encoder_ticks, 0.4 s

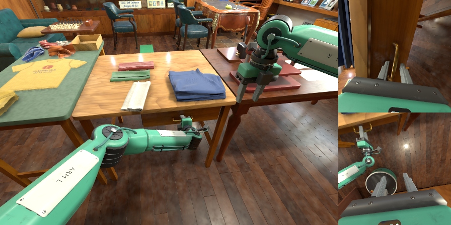R joints 107 62 -92 109 -78 100 48, 528 -342 987, -1 0 -100, -1 -100 0, 49. L joints 71 -15 -118 51 8 -65 24, 745 -175 686, 94 0 -33, -33 1 -94, 31. Torso joints 515. Base. Head -8 42. Camera 138 -14 1312, 73 -10 -67, -14 -99 0
3265,2757,1000,3289,1159,3185,2593,49,2851,1872,701,2631,2135,1303,2317,31,515,0,0,2048,1956,2526

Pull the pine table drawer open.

3265,2757,1000,3289,1159,3185,2593,49,2853,1873,704,2632,2137,1305,2315,17,515,0,0,2048,1957,2526
